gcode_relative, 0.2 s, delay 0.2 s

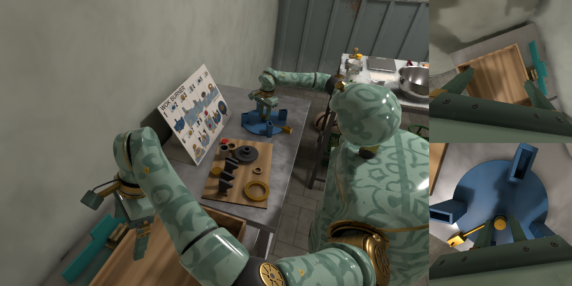R 471 -510 52, 1 1 -100, 86 -51 0, 36. L 551 388 308, 17 29 -94, 84 -54 -2, 110. Base. Camera 246 588 815, 32 -69 -65, -92 -40 -3

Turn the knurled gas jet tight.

T1 G91 G1 X0.5 Y0.0 Z0.2 A0.0 B0.0 C15.2 S35.8
